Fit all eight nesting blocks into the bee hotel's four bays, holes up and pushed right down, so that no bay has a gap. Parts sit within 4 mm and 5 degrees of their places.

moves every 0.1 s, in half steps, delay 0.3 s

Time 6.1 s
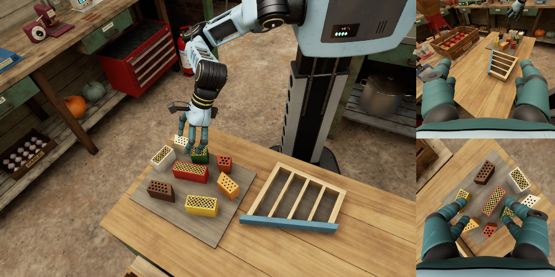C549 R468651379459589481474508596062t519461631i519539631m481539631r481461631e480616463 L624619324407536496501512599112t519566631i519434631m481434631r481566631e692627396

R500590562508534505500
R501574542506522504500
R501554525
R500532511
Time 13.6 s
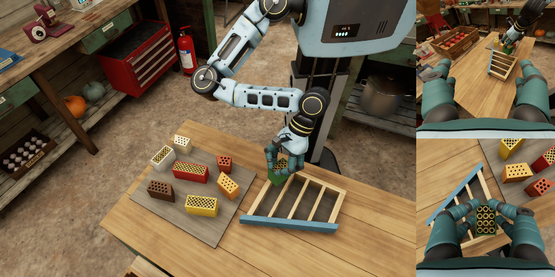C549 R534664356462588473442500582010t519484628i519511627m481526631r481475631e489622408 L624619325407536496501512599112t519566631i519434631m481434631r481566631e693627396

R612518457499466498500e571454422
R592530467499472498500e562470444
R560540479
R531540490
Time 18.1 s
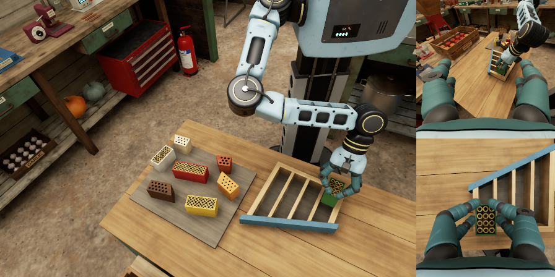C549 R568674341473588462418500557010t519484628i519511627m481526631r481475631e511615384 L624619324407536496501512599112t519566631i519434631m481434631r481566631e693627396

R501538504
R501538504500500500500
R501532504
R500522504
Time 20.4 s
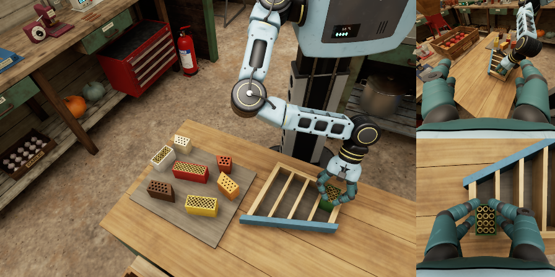C549 R569685341472588462418499558013t519483629i519513627m481526631r481474631e513619385 L624619324407536496501512599112t519566631i519434631m481434631r481566631e693627396

Rt500498500m500502500r500498500
hold
hold
hold
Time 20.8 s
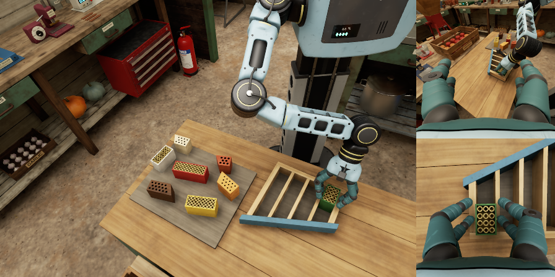C549 R569685341472588462418499558041t519471631i519528631m481530631r481470631e513619385 L624619324407536496501512599112t519566631i519434631m481434631r481566631e693627396

Re501486491
R501500502e506462476
Re510438464
Re516422458
Re523418459
Re532416462
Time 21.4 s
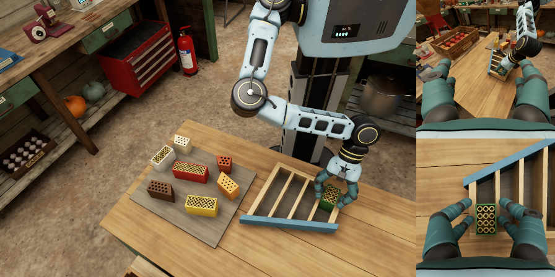C549 R569685341472588462418499558044t519470631i519530631m481531631r481469631e513616384 L624619325407536496501512599112t519566631i519434631m481434631r481566631e693627396

Re532428471
R496498501
hold
hold
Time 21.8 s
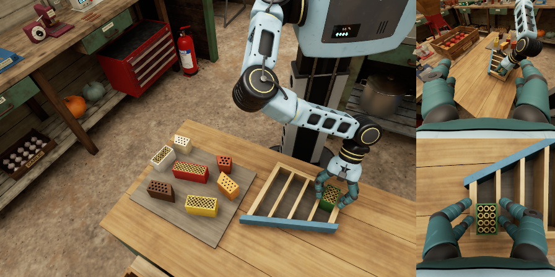C549 R569685341472588461418499557044t519470631i519530631m481531631r481469631e517602377 L624619324407536496501512599112t519566631i519434631m481434631r481566631e693627396

hold
R499482503t500491500i500509500m500508500r500492500
R495464504
R475442507499500498500
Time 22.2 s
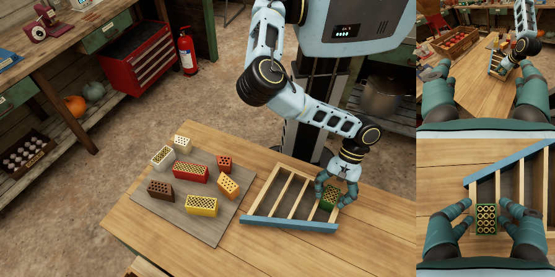C549 R569685341472588462418499558044t519470631i519530631m481531631r481469631e519597375 L624619325407536497501512599112t519566631i519434631m481434631r481566631e693627396

R449434513e442452516
R417444517e421450528
R391462523500502500500
R376482528
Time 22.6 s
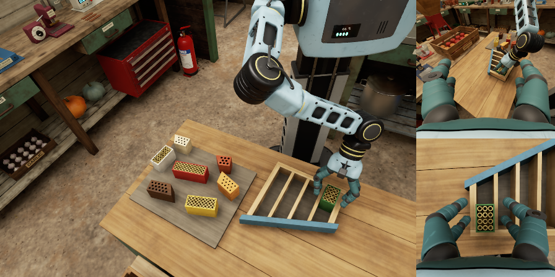C549 R568679342472588462418499558060t519462631i519537631m481537631r481462631e517594375 L624619324407536497501512599112t519566631i519434631m481434631r481566631e693627396

R370492530
R371500532499502503500
R372500534499504503500
R372500536e410510612
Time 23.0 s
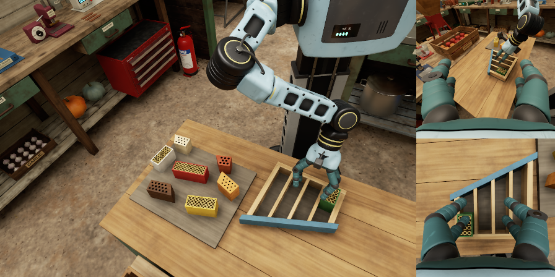C549 R553672344473588461418500558062t519461631i519539631m481539631r481461631e500586382 L624619325407536497501512599112t519566631i519434631m481434631r481566631e693627396

R373500538e413520630
R372500540e427524639
R373500544499502503500e443516642 L499498503
R374498546
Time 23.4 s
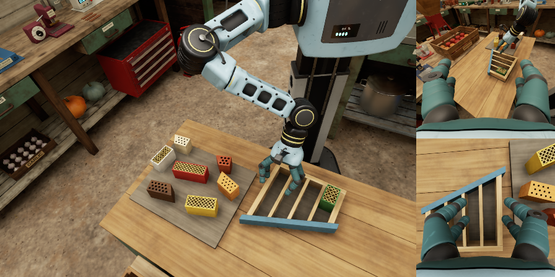C549 R530671349472588461419500559062t519461631i519539631m481539631r481461631e482585399 L624619325407536497501512599112t519566631i519434631m481434631r481566631e693627396

R376498550499504503500
R378500551
R380500555
R381498558
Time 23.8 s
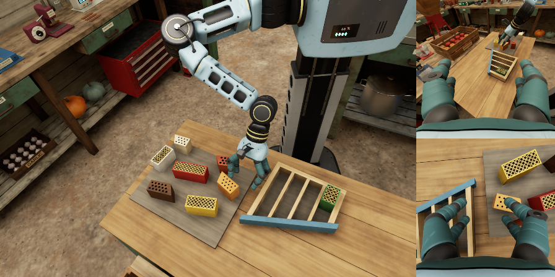C549 R505672357472588461419500559062t519461631i519539631m481539631r481461631e470588424 L624619325407536497501512599112t519566631i519434631m481434631r481566631e693627396

R382498560498502501500
R385498563
R386498565499502503500e527496586
R386498567
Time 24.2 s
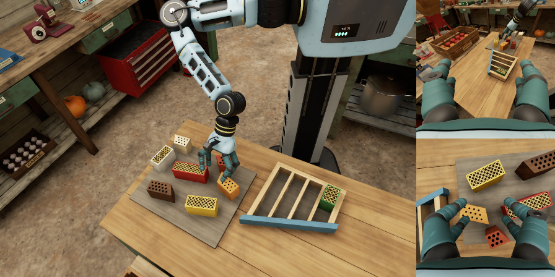C549 R485672364471588462420500560062t519461631i519539631m481539631r481461631e469588448 L624619325407536497501512599112t519566631i519434631m481434631r481566631e693627396

R387498569499504503500
R390500570
R392502571e519484538
R398510569e513486523
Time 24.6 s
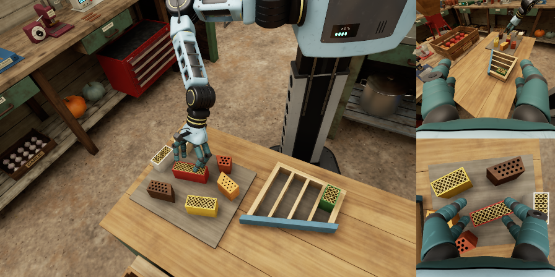C549 R462672377471587461421500561062t519461631i519539631m481539631r481461631e473587465 L624619325407536497501512599112t519566631i519434631m481434631r481566631e693627396

R407518564e507490512
R432526547e497498497
R460528530501502502500e494504490
R484522515
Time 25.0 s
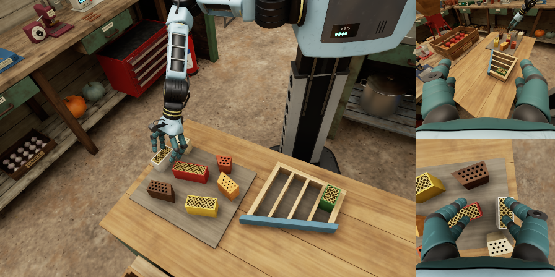C549 R442673389470587461421501562062t519461631i519539631m481539631r481461631e476584472 L624619325407536496501512599112t519566631i519434631m481434631r481566631e692627396

R496512506
hold
hold
hold
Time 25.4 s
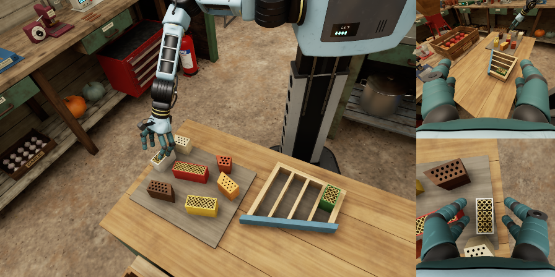C549 R432678395469587462422500562062t519461631i519539631m481539631r481461631e476584471 L624619325407536496501512599112t519566631i519434631m481434631r481566631e692627396

hold
hold
R504498500
hold
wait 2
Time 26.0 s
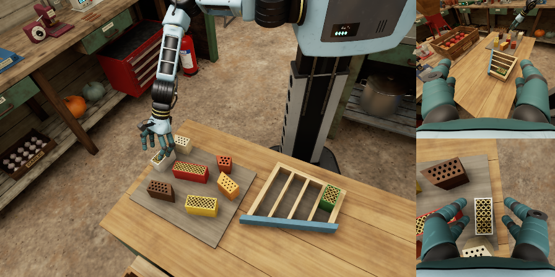C549 R432678395469587462422500563062t519461631i519539631m481539631r481461631e476584471 L624619325407536496501512599112t519566631i519434631m481434631r481566631e692627396

R503508497498498501500
R505518492498496501500
R506526493
R503528497
R503522501
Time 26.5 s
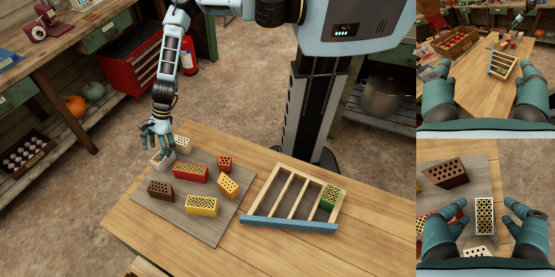C549 R433678395469587462422500563062t519461631i519539631m481539631r481461631e476584471 L624619325407536496501512599112t519566631i519434631m481434631r481566631e692627396

R503512501
hold
hold
hold
